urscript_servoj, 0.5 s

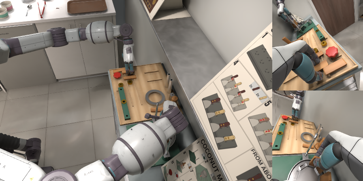R joints 116 40 -88 67 118 -59 -37, 904 -179 148, -7 14 -99, 52 85 8, 0, tips 21 44 153, 24 69 155, 9 56 79. L joints 91 43 -51 67 99 -87 -73, 823 317 40, 0 0 -100, 0 100 0, 33, tips 21 -31 153, 29 -85 154, 6 -85 155. Torso joints 419. Base. Camera 633 -705 1027, 16 63 -76, 98 -22 2
servoj([2.0331, 0.6907, -1.5304, 1.1691, 2.0599, -1.0278, -0.6490]) # right
rq_move(255) # right
set_thumb([0.021, 0.044, 0.153]) # right
set_index([0.024, 0.069, 0.155]) # right
set_middle([0.009, 0.056, 0.079]) # right
servoj([1.5800, 0.7506, -0.8933, 1.1723, 1.7344, -1.5267, -1.2713]) # left
rq_move(183) # left
set_thumb([0.021, -0.031, 0.153]) # left
set_index([0.029, -0.085, 0.154]) # left
set_middle([0.006, -0.085, 0.155]) # left
set_torso([0.419])
set_base([0.000, 0.000, 0.0000])

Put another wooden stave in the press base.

set_thumb([0.022, 0.055, 0.149]) # right
set_index([0.026, 0.058, 0.151]) # right
servoj([1.5728, 0.7465, -0.8939, 1.1710, 1.7299, -1.5198, -1.2739]) # left
rq_move(182) # left
set_thumb([0.021, -0.032, 0.153]) # left
set_base([0.000, 0.000, 0.0003])
